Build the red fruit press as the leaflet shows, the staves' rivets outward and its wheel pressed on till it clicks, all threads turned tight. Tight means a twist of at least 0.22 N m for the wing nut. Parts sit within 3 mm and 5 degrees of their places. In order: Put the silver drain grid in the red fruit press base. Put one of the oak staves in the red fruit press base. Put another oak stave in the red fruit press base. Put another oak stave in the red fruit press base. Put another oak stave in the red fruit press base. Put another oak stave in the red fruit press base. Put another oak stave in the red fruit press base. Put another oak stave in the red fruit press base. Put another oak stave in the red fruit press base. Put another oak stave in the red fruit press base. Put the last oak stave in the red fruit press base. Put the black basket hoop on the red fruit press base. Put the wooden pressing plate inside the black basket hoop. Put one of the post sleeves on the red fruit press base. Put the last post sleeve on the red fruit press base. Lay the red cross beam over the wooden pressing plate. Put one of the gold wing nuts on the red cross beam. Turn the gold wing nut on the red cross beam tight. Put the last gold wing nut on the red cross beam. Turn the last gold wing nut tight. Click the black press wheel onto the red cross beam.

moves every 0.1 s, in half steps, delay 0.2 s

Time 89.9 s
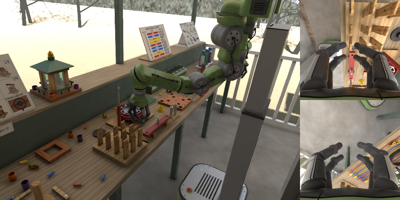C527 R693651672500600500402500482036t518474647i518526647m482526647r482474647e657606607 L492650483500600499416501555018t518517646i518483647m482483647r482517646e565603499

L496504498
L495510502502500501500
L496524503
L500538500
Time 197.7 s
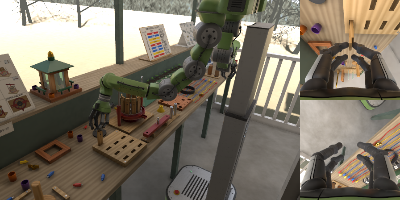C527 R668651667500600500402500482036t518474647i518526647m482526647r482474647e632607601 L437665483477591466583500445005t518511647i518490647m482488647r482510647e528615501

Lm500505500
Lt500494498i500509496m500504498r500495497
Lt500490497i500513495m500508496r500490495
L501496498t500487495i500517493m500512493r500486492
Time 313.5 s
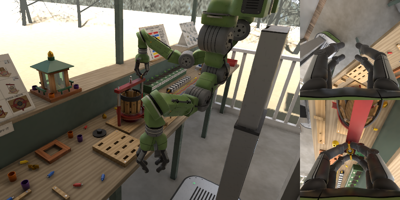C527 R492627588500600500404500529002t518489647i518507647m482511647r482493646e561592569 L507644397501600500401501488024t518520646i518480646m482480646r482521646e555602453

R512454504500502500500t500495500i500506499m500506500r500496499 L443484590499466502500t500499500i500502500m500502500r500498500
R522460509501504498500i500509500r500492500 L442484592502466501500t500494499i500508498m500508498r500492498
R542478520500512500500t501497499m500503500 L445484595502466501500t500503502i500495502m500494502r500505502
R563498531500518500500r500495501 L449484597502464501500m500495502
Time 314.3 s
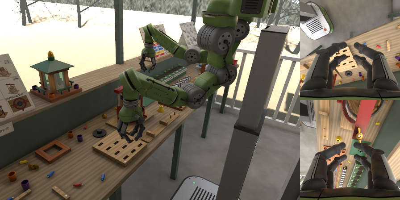C527 R504619595499600501407499536019t518482646i518517646m482518647r482484647e572585570 L484638433501600500417500444017t518517647i518484646m482484647r482517646e551603462

R607518554499534497500 L465486604502464501500
R607518554499534497500 L463484605501464503500
R607518554501532498500 L463484605501466503500
R606518556501532498500 L465484604502466501500
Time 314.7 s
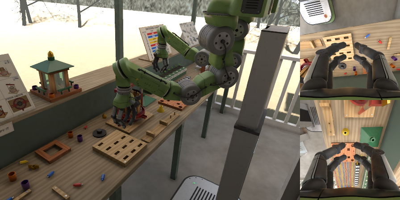C527 R526622606499600501418499557019t519482646i518517646m482518647r482483647e589588571 L476635455501600499434500425018t518517647i518483647m482483647r482517646e547600466

R606518556499534497500 L465484604502466501500
R607518554499534497500 L463482605502464501500
R607518554501534498500e548494491 L463484605502464501500
R607518554501532498500 L464484603502466501500
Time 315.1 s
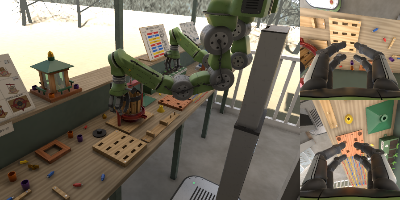C527 R550626619499600500436499576019t519482646i518517646m482518647r482483647e605593570 L467632480500600499458499409018t518517647i518483647m482483647r482518646e537596473

R607518554501532498500 L465484601502466501500
R608520553501534498500 L466484599502466501500
R606518552501534498500 L468484590501470503500
R609518551499532497500e522506509 L474488575501474503500
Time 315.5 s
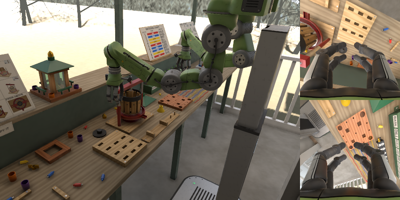C527 R569629629499600501452499588019t519482646i518517646m482518647r482483647e611592568 L460629499501600499479499402018t518517647i518483647m482483647r482518646e529594480

R612518546499532497500e522502509 L482490551504482502500
R614518538501534498500e523506508 L488492532504488502500
R614514529503534499500 L495494513
R616514521501534498500
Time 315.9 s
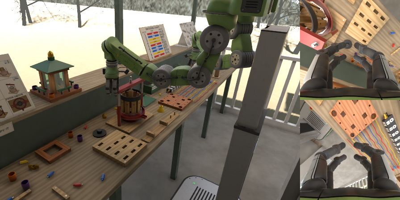C527 R592633639500600500475500597019t519482646i518517646m482518647r482483647e616594570 L454627516501600499498499400018t518517647i518483647m482483647r482518646e521592489

R618516513501532498500
R619516506501532498500 L502500496500500500500
R619516497501532498500
R617516487499532497500
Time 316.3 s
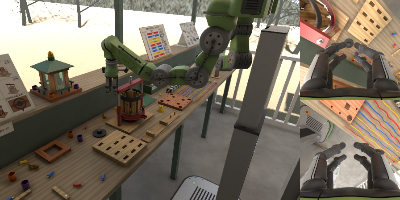C527 R616637644499600500499500600019t519482646i518517646m482518647r482483647e621596570 L453626518500600500500500400018t518517647i518483647m482483647r482518646e519592490

R617516480499530497500
R616516478501530498500e521504495
R614514477501530498500 L501498498
R610514477499528497500
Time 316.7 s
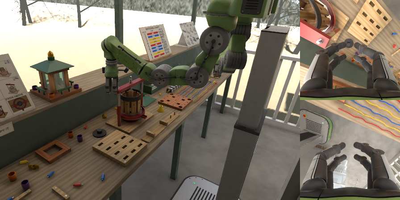C527 R640640643500600500522500598019t519482646i518517646m482518647r482483647e626599570 L453627518500600500500500400018t518517647i518483647m482483647r482518646e519592490

R596516481499524497500
R576516484501520498500
R549522489501512498500
R523524494501506498500
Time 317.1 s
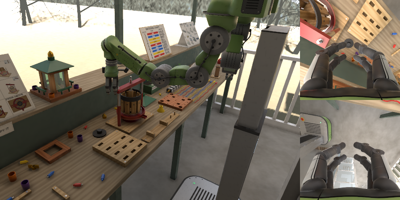C527 R662643638500600500541500591019t519482646i518517646m482518647r482483647e631600570 L453626518500600500500500400018t518517647i518483647m482483647r482518646e519592490

R506516497
R502504496
hold
hold
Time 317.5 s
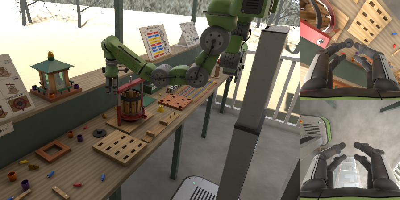C527 R669648637500600500546499589019t519482646i518517646m482518647r482483647e633602571 L453626518500600500500500400018t518517647i518483647m482483647r482518646e519592490

hold
hold
L500500496
R500500496
L500498496
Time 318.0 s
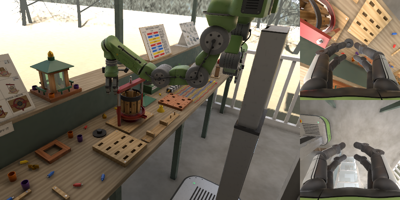C527 R669648637501600501546499589019t519482646i518517646m482518647r482483647e633602570 L453627518500600500500500400018t518517647i518483647m482483647r482518646e519592490

R499498497
hold
hold
B500502500
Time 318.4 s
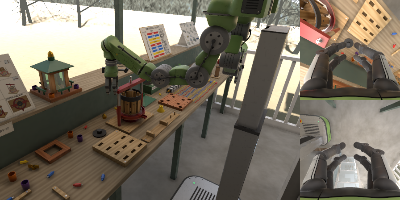C527 R669648637501600501546499589019t519482646i518517646m482518647r482483647e633602570 L453626517500600500500500400018t518517647i518483647m482483647r482518646e519592490

B501508500
B503516500
B504525500
B506534500
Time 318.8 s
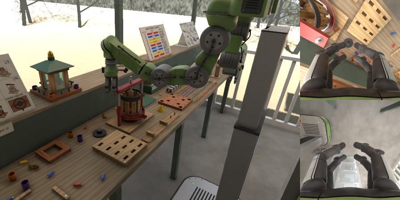C527 R668649636500600500546500589019t519482646i518517646m482518647r482483647e632602569 L452626517500600499500499400018t518517647i518483647m482483647r482518646e518592489

B507542500
B508548500
R500498496 B509554500
B510559500
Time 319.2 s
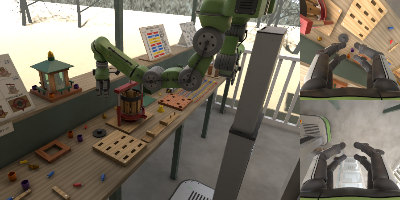C527 R657648624501600501546499589019t519482646i518517646m482518647r482483647e623602559 L441626505500600500500500400018t518517647i518483647m482483647r482518646e509592479

B510563500
B511566500
B511568500
B511568500
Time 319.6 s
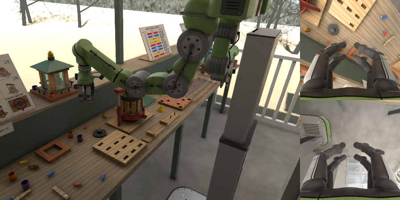C527 R638648603501600500546499589019t519482646i518517646m482518647r482483647e601602536 L422626484500600500500500400018t518517647i518483647m482483647r482518646e488592456

L500500496 B511567500
B511566500
B511562500
B510558500
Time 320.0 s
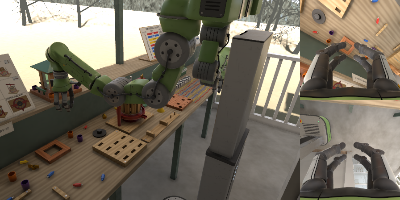C527 R620648584501600501546499589019t519482646i518517646m482518647r482483647e587602520 L404627464500600500500500400018t518517647i518483647m482483647r482518646e473592440

B509553500
B508548500
B507541500
B505533500
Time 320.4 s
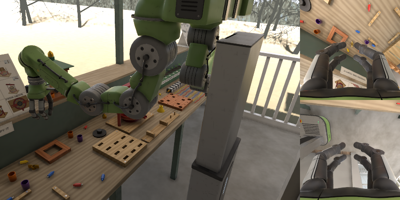C527 R603648566501600501546499589019t519482646i518517646m482518647r482483647e570602502 L388627447500600500500500400018t518517647i518483647m482483647r482518646e456592421

B503524500
B502515500
B501507500
hold
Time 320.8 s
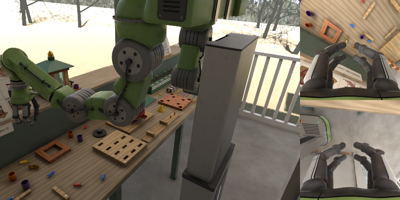C527 R595647556501600501546499589019t519482646i518517646m482518647r482483647e560602491 L379627437501600500500500400018t518517647i518483647m482483647r482518646e446592410

hold
hold
hold
hold
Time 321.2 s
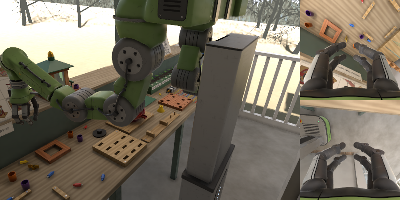C527 R595648556501600500546499589019t519482646i518517646m482518647r482483647e559602489 L379626437500600500500500400018t518517647i518483647m482483647r482518646e445592409

hold
R501506498e500508500 L502506496e500508500
R503522499e500522500 L503520499e500522500
R503538499e500536500 L503536499e499538502
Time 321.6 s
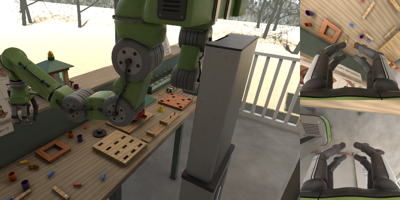C527 R594648556501600501546499589019t519482646i518517646m482518647r482483647e559602490 L379627437500600500500500400018t518517647i518483647m482483647r482518646e445592409

R501548498e498546499 L500548500e499548502
R499554497e498552499 L501554498e500554500
R499552497e498552499 L501554498e500554500
R501548498e500548500 L502548496e500548500
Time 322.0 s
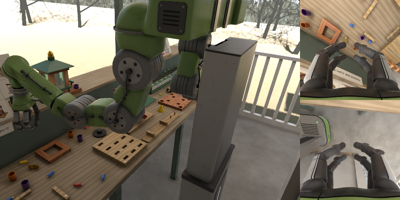C527 R595657556501600500546499589019t519482646i518517646m482518647r482483647e558609489 L379635437500600500500500400018t518517647i518483647m482483647r482518646e445599409

R501542498e500544500 L502542496e498544499
R501542498e500544500 L502542496e498544499
R501540498e500544500 L501542498e497542501
R501532498e502538501 L501532498e497534501
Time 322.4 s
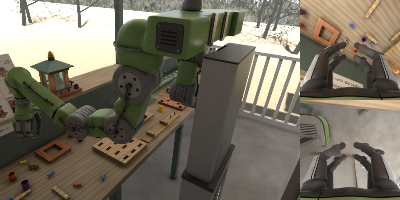C527 R594668556501600501546499589019t519482646i518517646m482518647r482483647e558622489 L379647437500600500500500400018t518517647i518483647m482483647r482518646e445612409

R501516498e501524503 L501516498e496520503
L501504498
hold
hold
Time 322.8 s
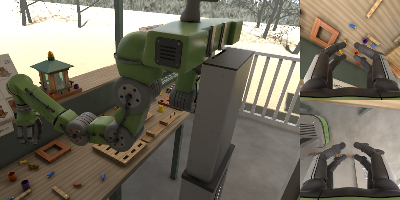C527 R594673556501600501546499589019t519482646i518517646m482518647r482483647e558627489 L379651437500600500500500400018t518517647i518483647m482483647r482518646e445616409

hold
L495512502
L486524506e489510508
L476542512e485508508
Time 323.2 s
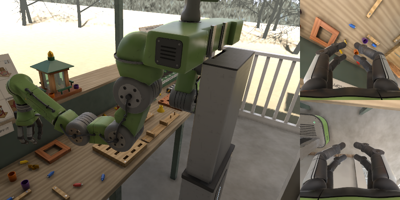C527 R594673556501600501546499589019t519482646i518517646m482518647r482483647e558627489 L379651437500600500500500400018t518517647i518483647m482483647r482518646e445616409

L467558516
L461574518
L461584518
L469592515
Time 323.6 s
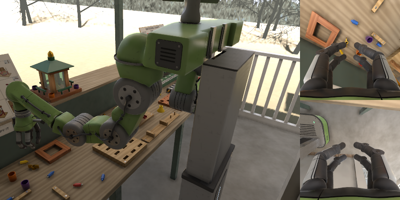C527 R594673556501600501546499589019t519482646i518517646m482518647r482483647e559628490 L373662440501600499500499400018t518517647i518483647m482483647r482518646e441618411

L478592511503500504500
L489580503
L497564501
L501546498
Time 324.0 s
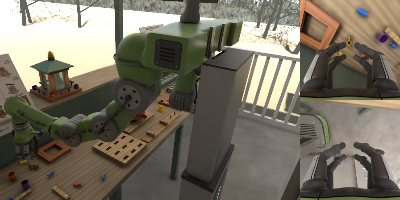C527 R594673556501600501546499589019t519482646i518517646m482518647r482483647e559628490 L366682443501600499500499400018t518517647i518483647m482483647r482518646e437622413

L501532498
L499516497
L501506498
hold
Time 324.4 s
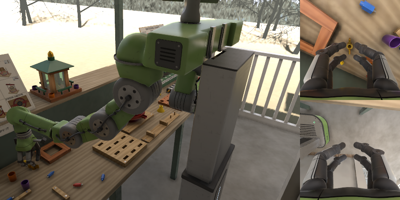C527 R594673556501600501546499589019t519482646i518517646m482518647r482483647e559628490 L366690443500600500500500400018t518517647i518483647m482483647r482518646e437623413

hold
L504510500
L506522501
L506526501
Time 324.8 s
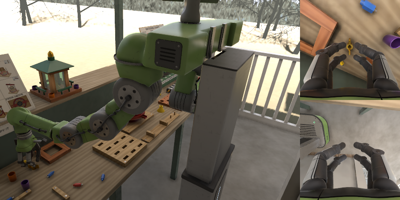C527 R594673556501600501546499589019t519482646i518517646m482518647r482483647e559628490 L367691443500600500500500400018t518517647i518483647m482483647r482518646e437623413

L502520501
L503512499500498500500
hold
hold
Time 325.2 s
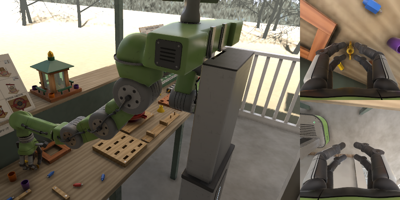C527 R594673556501600501546499589019t519482646i518517646m482518647r482483647e559628490 L367695444500600500500500400018t518517647i518483647m482483647r482518646e437624413

Lt500497500i500503500m500503500r500498500
Lt500494500i500505500m500505500r500496500
Li500505500m500506500
L501500498t500494500i500505500m500506500r500496500
Lt500495500i500505500m500506500r500496500
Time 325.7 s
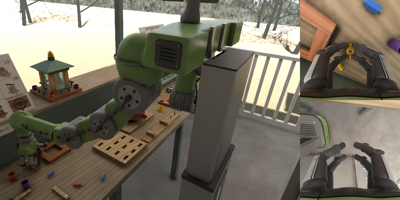C527 R594673556501600501546499589019t519482646i518517646m482518647r482483647e559628490 L367695444500600500501500400011t518513647i518486647m482486647r482515646e437624413

Lt500494500i500505500m500506500r500496501
Lt500499500i500501500m500506500r500496501
Lt500497499i500503499m500503499r500498500
Lt500493497i500510496m500508496r500492496
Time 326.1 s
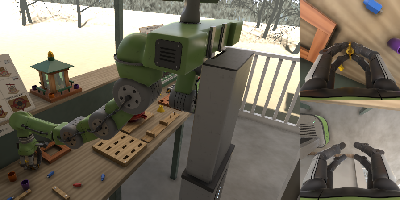C527 R594673556501600501546499589019t519482646i518517646m482518647r482483647e559628490 L367696444500600500501500400003t518509647i518489647m482492647r482512647e437624413

Lt500489494i500516492m500514492r500486492
L501496498t500487494i500519491m500517491r500483492
L501482498t500488494r500484492
L501464498r500485493
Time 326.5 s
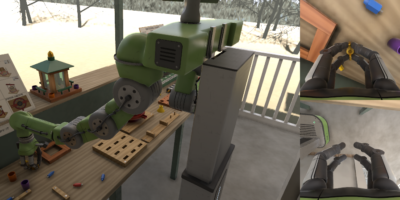C527 R594673556501600501546499589019t519482646i518517646m482518647r482483647e559628490 L367696444500600500501500400001t518508647i518490647m482493647r482510646e437624413

L504438502
L509418505
L517402516500498500500
L525396525500494500500
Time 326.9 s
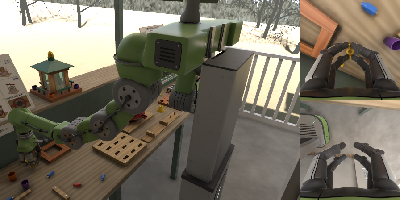C527 R594673556501600501546499589019t519482646i518517646m482518647r482483647e559628490 L367689444500600500501500400001t518507647i518491647m482493647r482510646e438624413

L537400538498492499500
L547410548499490497500
L556420557499488497500
L561430564501488498500
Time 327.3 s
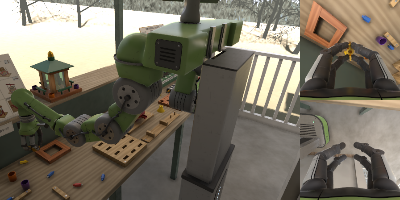C527 R594673556501600501546499589019t519482646i518517646m482518647r482483647e559628490 L372668449499600500504500400001t518507647i518491647m482493647r482510646e441622415

L567436570501488498500
L569440570499486497500
L571442571499484497500
L569444570499486497500
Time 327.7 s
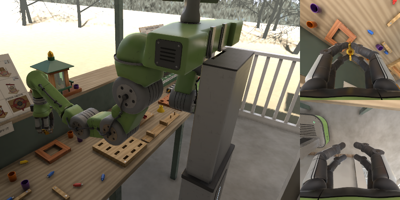C527 R594673556501600501546499589019t519482646i518517646m482518647r482483647e559628490 L384653462499600501513501401001t518507647i518491647m482493647r482510646e445617421

L571446571500486500500
L571448571500486500500
L574452571501486498500
L573452572501486498500
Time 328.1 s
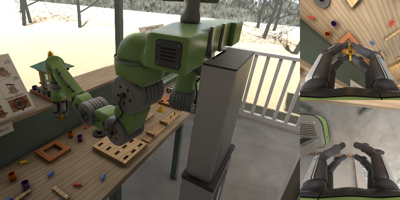C527 R594673556501600500546499589019t519482646i518517646m482518647r482483647e559628490 L399642478499600500523500403001t518507647i518491647m482493647r482510646e452607428

L573456572501484498500
L572458574501484498500
L574462573500484500500
L576464574502486501500
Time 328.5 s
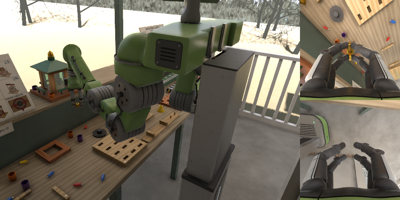C527 R594673556501600500546499589019t519482646i518517646m482518647r482483647e558628489 L414632493500600500534500406001t518507647i518491647m482493647r482510646e458598436

L576466574503486499500
L575466576503484499500
L575468576502484501500
L576470574502484501500
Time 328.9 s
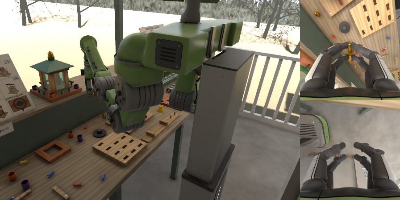C527 R594673556501600500546499589019t519482646i518517646m482518647r482483647e558628489 L430625510500600499544500410001t518507647i518491647m482493647r482510646e464590446

L570472569503486499500
L564474563503488499500
L549486549503490499500
L533500531503492499500
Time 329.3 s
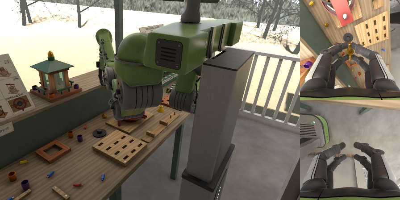C527 R594673556501600501546499589019t519482646i518517646m482518647r482483647e558628489 L445619526500600499554500416001t518507647i518491647m482493647r482510646e470584458

L518516514
L505522503
L501518498
L500506496
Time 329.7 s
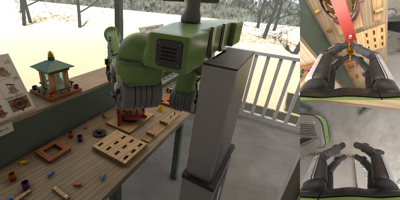C527 R595673556501600500546499589019t519482646i518517646m482518647r482483647e558628489 L453619534500600499559499419001t518507647i518491647m482493647r482510646e473583465

hold
hold
hold
hold
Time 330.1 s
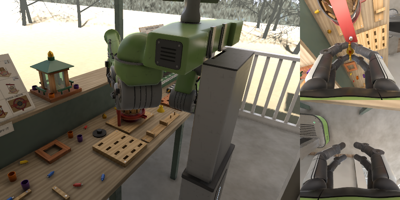C527 R594673556501600500546499589019t519482646i518517646m482518647r482483647e558628489 L453622535500600500559500419001t518507647i518491647m482493647r482510646e473586465

hold
L500496496
L501496494
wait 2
L500498496
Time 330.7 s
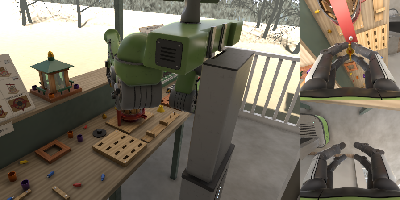C527 R594673556501600500546499589019t519482646i518517646m482518647r482483647e558628489 L453621534500600500559500419001t518507647i518491647m482493647r482510646e473586464

hold
L507498499
L517500507
Re501502503 L526504511e515490510
L529506513e515488510
L524506510e513494509
